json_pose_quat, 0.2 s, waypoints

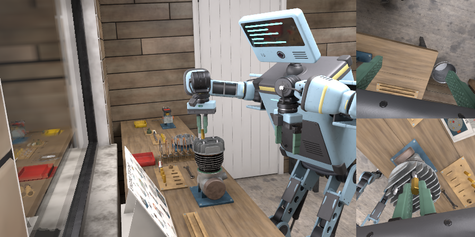R 520 -120 315, 0 0 -100, 71 -70 0, 12. L 389 205 302, 0 -1 -100, 34 94 -1, 110. Base. Camera 1253 959 672, -49 -84 -23, -86 51 -6
{"right": {"position": [0.520, -0.120, 0.315], "rotation": [0.000, -0.923, -0.386, 0.001], "gripper": 0.012}, "left": {"position": [0.389, 0.205, 0.302], "rotation": [0.001, -0.171, -0.985, 0.006], "gripper": 0.110}, "base": [0.000, 0.000, 0.000]}

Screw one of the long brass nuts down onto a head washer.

{"right": {"position": [0.518, -0.121, 0.305], "rotation": [0.000, -0.902, -0.433, 0.001], "gripper": 0.000}, "left": {"rotation": [-0.007, -0.170, -0.985, 0.005]}}
